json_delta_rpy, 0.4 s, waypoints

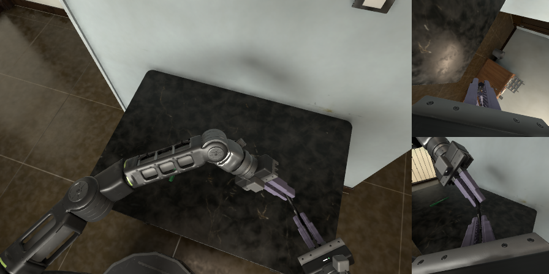R 496 -436 220, 72 50 -47, 66 -71 26, 9. L 553 -384 227, -4 -82 -58, 31 -56 77, 13. Camera 297 -273 1010, 40 18 -90, 33 -94 -4

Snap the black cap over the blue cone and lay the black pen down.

{"right": {"position": {"x": 0.3, "y": -0.1, "z": 0.2}, "rotation": {"roll": 0.0, "pitch": 0.0, "yaw": -0.1}, "grip": 0.00}, "left": {"position": {"x": -3.3, "y": -2.6, "z": -1.0}, "rotation": {"roll": 0.0, "pitch": 0.0, "yaw": 0.1}, "grip": 0.00}}
